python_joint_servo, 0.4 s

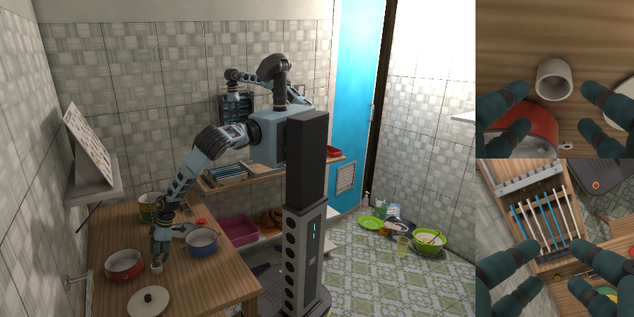R joints 118 19 -85 90 -63 103 112, 404 -20 451, 0 0 -100, -80 60 1, 22, tips 19 -19 131, 19 19 131, -19 19 131, -19 -19 131. L joints 61 128 -117 106 70 -27 -24, 100 654 74, 8 29 -95, -96 28 1, 41, tips 19 29 131, 19 -28 131, -19 -29 131, -19 29 131. Torso joints 754. Base. Camera -806 987 817, 71 -60 -37, -66 -75 -5
right.servo_j([2.054, 0.336, -1.477, 1.578, -1.097, 1.802, 1.958])
right.gripper.move(0.022)
right.move_thumb(0.019, -0.019, 0.131)
right.move_index(0.019, 0.019, 0.131)
right.move_middle(-0.019, 0.019, 0.131)
right.move_ring(-0.019, -0.019, 0.131)
left.servo_j([1.068, 2.239, -2.046, 1.853, 1.221, -0.477, -0.411])
left.gripper.move(0.041)
left.move_thumb(0.019, 0.029, 0.131)
left.move_index(0.019, -0.028, 0.131)
left.move_middle(-0.019, -0.029, 0.131)
left.move_ring(-0.019, 0.029, 0.131)
torso.move(0.754)
base.move(0.000, 0.000, 0.000)

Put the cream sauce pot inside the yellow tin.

right.move_thumb(0.019, -0.020, 0.131)
right.move_ring(-0.019, -0.020, 0.131)
left.servo_j([1.093, 2.203, -2.088, 1.814, 1.192, -0.447, -0.381])
left.move_index(0.019, -0.029, 0.131)
left.move_ring(-0.019, 0.030, 0.131)
base.move(0.000, 0.000, -0.001)
